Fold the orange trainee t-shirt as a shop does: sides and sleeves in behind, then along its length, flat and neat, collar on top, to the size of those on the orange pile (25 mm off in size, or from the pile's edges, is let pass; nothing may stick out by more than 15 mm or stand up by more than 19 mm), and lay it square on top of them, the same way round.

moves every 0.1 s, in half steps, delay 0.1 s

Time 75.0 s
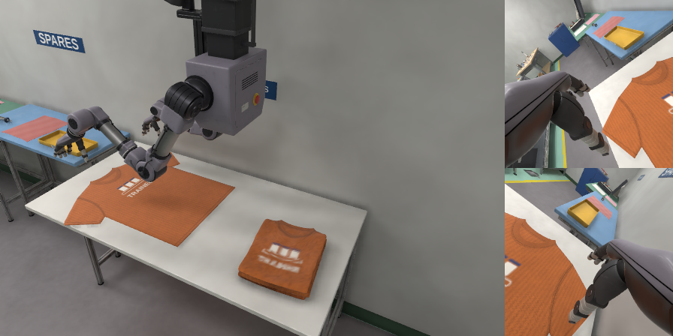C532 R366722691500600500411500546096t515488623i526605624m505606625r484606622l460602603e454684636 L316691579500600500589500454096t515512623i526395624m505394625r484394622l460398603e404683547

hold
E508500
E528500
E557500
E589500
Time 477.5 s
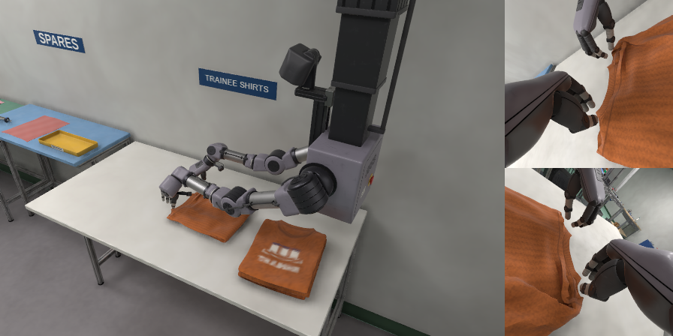C532 R432757623487599508408490463014t515533624i522561626m505561625r488562621l469563609e529701590 L410758586486599508515510402014t515467624i522439625m505438625r488438621l469437609e487701519

R500496500 L500496500
R500486500e502488499 L500486500e502490499
R500472500e502472499 L500472500e502474499
R500460500e502462499 L500460500e502462499
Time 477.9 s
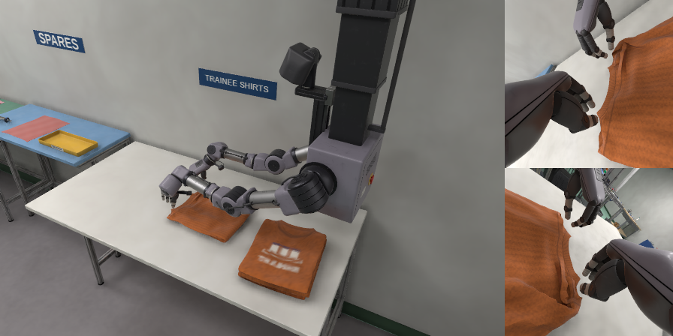C532 R432754623486599508408490463014t515533624i522561626m505561625r488562621l469563609e529698590 L410754586486599508515510402014t515467624i522439625m505438625r488438621l469437609e487699519

R500452500e502462499 L500452500e502462499
R500452500e502460499 L500450500e502462499
R500458500e500462500 L500456500e502462499
R500462500e500462500 L500464500e500462500
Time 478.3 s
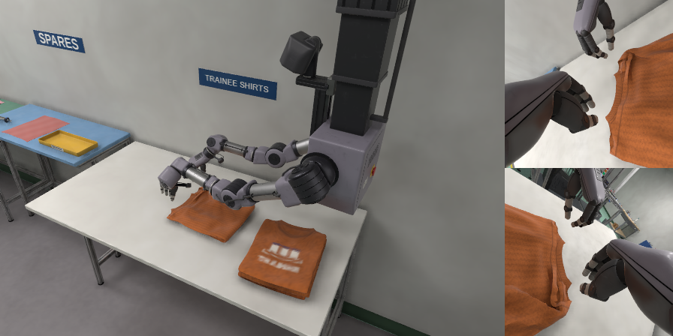C532 R432744623486599508408490463014t515533624i522561626m505561625r488562621l469563609e529690590 L410744586486599508515510402014t515467624i522439625m505438625r488438621l469437609e488691519

R500462500e500462500 L500464500e500462500
R500464500e500462500 L500464500e500462500
R500464500e502464499 L500462500e500464500
R500462500e502462499 L500462500e502462499
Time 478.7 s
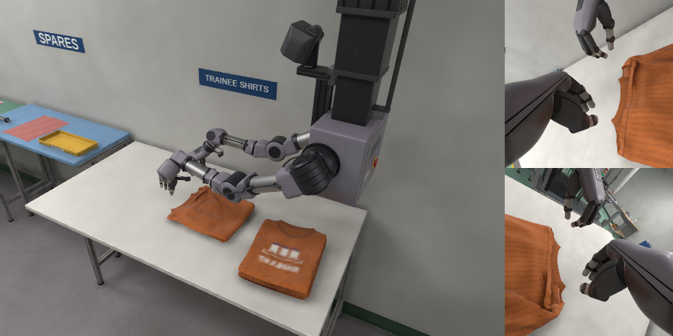C532 R432736623486599508408490463014t515533624i522561626m505561625r488562621l469563609e529682590 L410736586486599508515510402014t515467624i522439625m505438625r488438621l469437609e488682519

R500464500e500462500 L500464500e500462500
R500464500e500462500 L500464500e500462500
R500464500e502462499 L500462500e500462500
R500462500e500462500 L500462500e500462500
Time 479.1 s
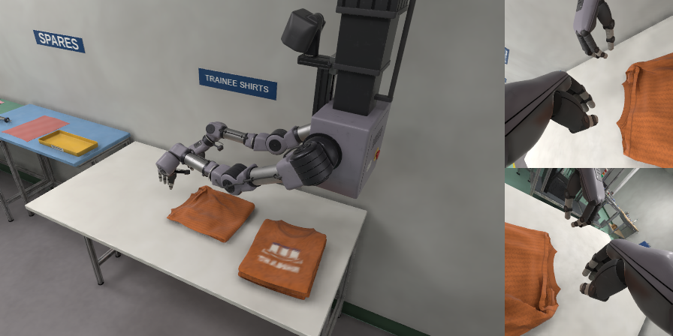C532 R432728623486599508408490463014t515533624i522561626m505561625r488562621l469563609e529673590 L410728586486599508515510402014t515467624i522439625m505438625r488438621l469437609e488674519

R500466500e500462500 L500466500e500462500
R500476500e501460502 L500476500e499460498
R500488500e501476502 Le499474498
R500498500e500494500
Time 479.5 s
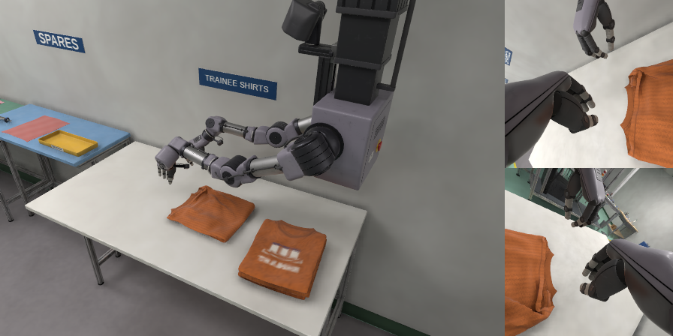C532 R432722623486599508408490463014t515533624i522561626m505561625r488562621l469563609e529666590 L410723586486599508515510402014t515467624i522439625m505438625r488438621l469437609e487667519

Re502504499
hold
hold
R507500500498504501500 L506500490500504500500t500502500i500498501m500499501r500499500l500499500
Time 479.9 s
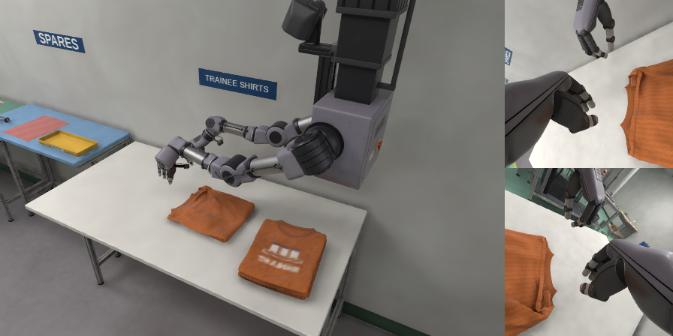C532 R432722623486599508408490463014t515533624i522561626m505561625r488562621l469563609e529666590 L410723586486599508515510402014t515467624i522439625m505438625r488438621l469437609e487667519

R515504498497506499500t500499500i500501500m500501500r500501500l500501500 L514504476499508498500m500498501r500498500l500498500
R521508497496506498500t500498500i500502500 L518506464496510498500t500506500i500495500m500495500r500495500l499495500
R521506500498506497500t500499500i500501500 L519506461495510496500t500501500i500499500m500499500r500499500l500499500
R524504502498508497500t500498500i500502500m500502500r500502500l500502500 L522508457495512496500t500504500i500497500m500497500r500497500l499497500
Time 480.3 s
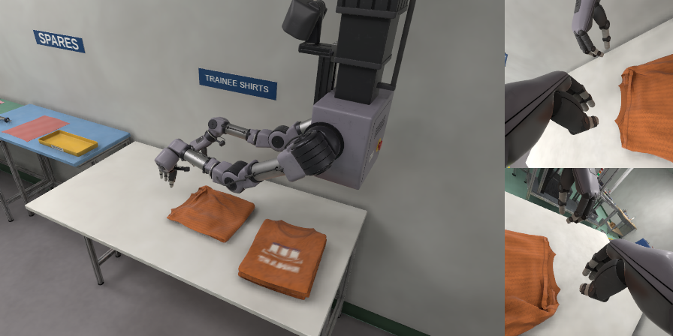C532 R436723623488599507406491467016t515531624i522562626m505562625r488563621l469563609e532672588 L414724579488599507509508401022t515471625i522435625m505435625r488435621l468434610e490673515

R528508500496508498500r500501500l500501500 L523510452495516496500t500501500i500499500m500499500r500499500l500499500
R530510499496510498500t500497500i500503500m500504500r500503500l499503500 L525512448494516494500t500505500i500496500m500496500r500495500l499496500
R531508501498510497500t500499500i500501500m500501500r500501500l500501500 L525512448496516493500t500501500i500499500m500499500r500499500l500499500
R531506501498510497500t500496500i500504500m500504500r500504500l499504500 L526514446497518495500t500503500i500497500m500497500r500497500l499497500
